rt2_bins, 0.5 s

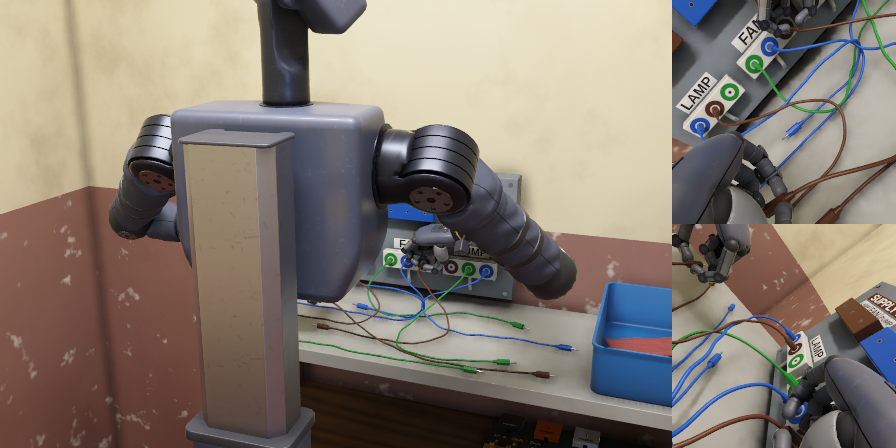R 601 -71 92, 28 31 -91, 6 94 34, 3, tips 18 34 106, 18 60 107, 7 44 71, -10 40 63, -21 40 57. L 427 103 55, 8 5 -100, -96 26 -6, 0, tips 18 -37 105, 19 -57 107, 7 -45 63, -10 -43 56, -22 -42 51. Base. Camera -971 -456 673, 90 34 -28, 35 -94 -2

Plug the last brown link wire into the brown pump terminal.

0 92 100 146 121 143 70 232 128 127 127 128 127 128 127 128 129 128 128 131 128 128 130 159 96 138 122 116 72 255 128 128 128 128 128 128 128 128 128 128 128 128 128 128 128 128 128 128
